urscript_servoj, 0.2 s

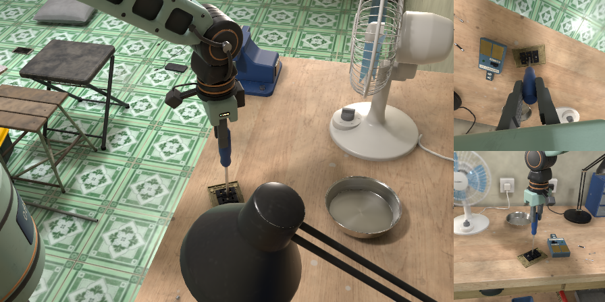R joints 45 39 33 100 -27 49 14, 549 -203 181, 0 0 -100, 24 97 0, 19. Torso joints 248. Camera 269 -782 775, 32 65 -69, 87 -49 -5
servoj([0.7911, 0.6805, 0.5790, 1.7448, -0.4759, 0.8581, 0.2414])
rq_move(195)
set_torso([0.248])

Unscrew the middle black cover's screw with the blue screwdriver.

servoj([0.8931, 0.7553, 0.7313, 1.7402, -0.6312, 0.9007, -0.3725])
rq_move(255)
